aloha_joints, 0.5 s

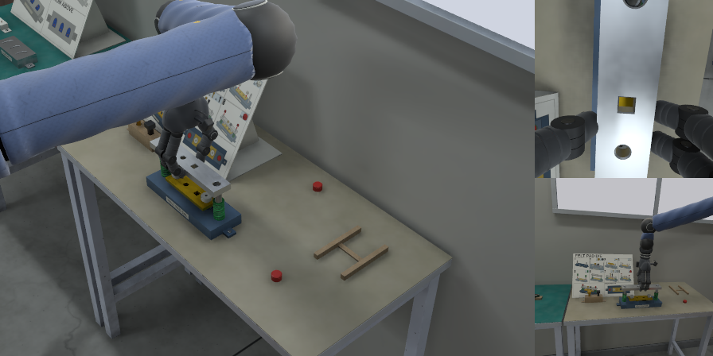R joints 97 40 -116 97 -68 3 -10, 785 -274 129, 0 1 -100, -92 40 0, 42, tips 0 -32 176, 15 33 178, -15 32 178. Torso joints 803. Base. Camera -422 -1036 1221, 71 33 -63, 42 -91 0
[1.698, 0.707, -2.028, 1.701, -1.179, 0.048, -0.174, 0.28, 0.000, -0.032, 0.176, 0.015, 0.033, 0.178, -0.015, 0.032, 0.178, 0.803, 0.000, 0.000, 0.000]

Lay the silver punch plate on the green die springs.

[1.692, 0.706, -2.026, 1.697, -1.177, 0.043, -0.177, 0.18, 0.000, -0.011, 0.170, 0.015, 0.017, 0.174, -0.015, 0.015, 0.174, 0.803, 0.000, 0.000, 0.000]
